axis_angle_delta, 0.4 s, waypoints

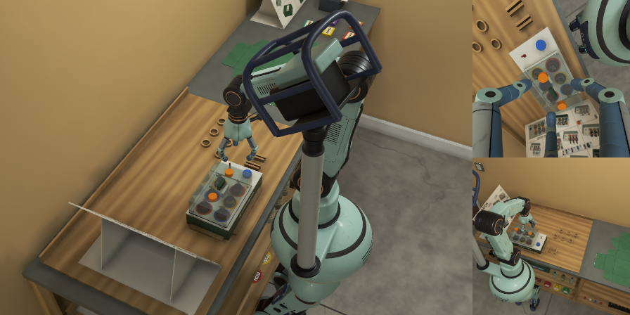R 259 0 1123, 1 0 -100, -51 86 0, 70, tips 0 -43 147, 37 21 147, -37 22 147. Base. Camera -232 1050 2313, 29 -63 -72, -90 -44 2

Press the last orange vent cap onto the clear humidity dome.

done
